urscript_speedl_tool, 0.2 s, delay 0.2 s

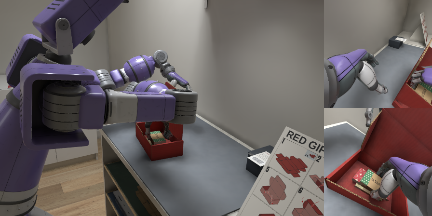R -6 539 1041, 0 100 -1, 94 0 35, 54, tips 15 12 124, 21 82 126, 4 80 125, -13 81 121. L 86 443 1187, -7 87 -50, -99 0 14, 76, tips 15 -1 124, 21 -92 126, 4 -92 125, -12 -93 122. Base. Camera 1411, 1 37 93, 100 -2 0

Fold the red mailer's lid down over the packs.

speedl(in_tool([-0.001, -0.021, -0.127, 0.00, 0.00, 0.00]), a=5) # right
rq_move(112) # right
set_thumb([0.000, 0.000, 0.000]) # right
set_index([0.000, 0.000, 0.000]) # right
set_middle([0.000, 0.000, 0.000]) # right
set_ring([0.000, 0.000, 0.000]) # right
speedl(in_tool([0.000, 0.000, 0.000, 0.00, 0.00, 0.00]), a=5) # left
rq_move(54) # left
set_thumb([0.000, 0.000, 0.000]) # left
set_index([0.000, 0.000, 0.000]) # left
set_middle([0.000, 0.000, 0.000]) # left
set_ring([0.000, 0.000, 0.000]) # left
set_base([0.000, 0.000, 0.00])
